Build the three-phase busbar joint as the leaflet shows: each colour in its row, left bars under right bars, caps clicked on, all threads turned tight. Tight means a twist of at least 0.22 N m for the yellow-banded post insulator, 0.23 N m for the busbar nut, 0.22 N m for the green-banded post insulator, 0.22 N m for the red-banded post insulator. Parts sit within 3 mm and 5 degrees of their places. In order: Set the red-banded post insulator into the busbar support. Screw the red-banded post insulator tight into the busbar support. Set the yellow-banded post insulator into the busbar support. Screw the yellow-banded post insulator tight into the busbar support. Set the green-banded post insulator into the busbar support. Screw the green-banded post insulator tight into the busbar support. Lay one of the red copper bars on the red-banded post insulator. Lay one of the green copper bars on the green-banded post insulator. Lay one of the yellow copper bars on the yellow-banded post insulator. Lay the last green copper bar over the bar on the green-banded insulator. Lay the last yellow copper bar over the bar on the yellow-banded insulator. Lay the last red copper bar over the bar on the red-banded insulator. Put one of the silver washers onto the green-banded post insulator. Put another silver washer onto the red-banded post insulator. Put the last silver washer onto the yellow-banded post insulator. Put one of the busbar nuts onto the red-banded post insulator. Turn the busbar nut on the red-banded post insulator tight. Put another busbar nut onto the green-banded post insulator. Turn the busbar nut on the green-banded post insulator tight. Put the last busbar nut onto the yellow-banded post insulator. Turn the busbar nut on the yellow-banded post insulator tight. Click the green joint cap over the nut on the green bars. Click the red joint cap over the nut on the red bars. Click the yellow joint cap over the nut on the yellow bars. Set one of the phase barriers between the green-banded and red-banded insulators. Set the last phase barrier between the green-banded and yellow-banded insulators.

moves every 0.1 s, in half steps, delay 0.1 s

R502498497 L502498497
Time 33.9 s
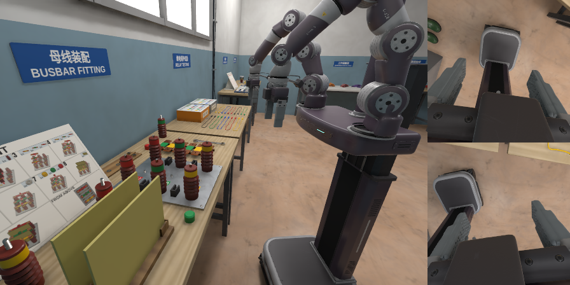C523 R561559563501600500492500600094e595455525 L555554428501600499492501600094e605452411

R501494498 L501496498
R501484498e500488500 L501486498e500488500
R501472498e500474500 L502474497e500472500
R502462497e500462500 L502462497e500462500
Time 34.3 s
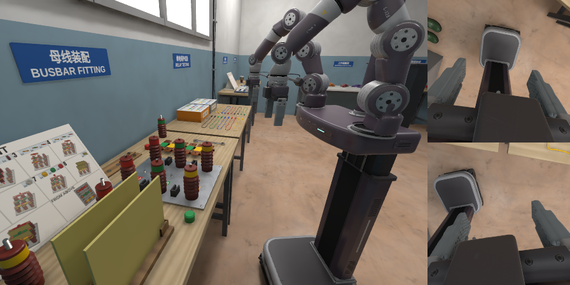C523 R561556563501600500492500600094e595455524 L555551428501600499492501600094e606451411

R504452498e502456497 L502452497e503458500
R504446498e505454496 L503446500e507456497
R502450497e502456497 L504452498e503458500
R502456497e500458500 L502458497e500458500
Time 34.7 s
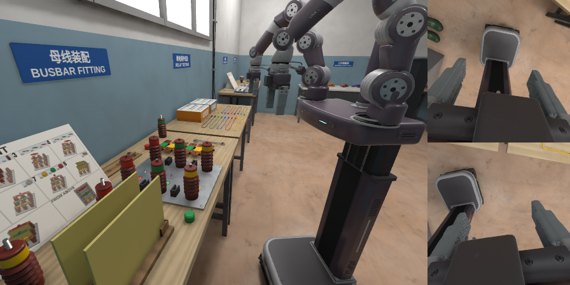C523 R561546563501600500492500600094e596446524 L555541428501600499492501600094e606442411

R501458498e499458502 L502460497e497458500
R501456498e499458502 L501458498e500456500
R501456498e500458500 L501458498e500458500
R502456497e500458500 L502456497e500458500
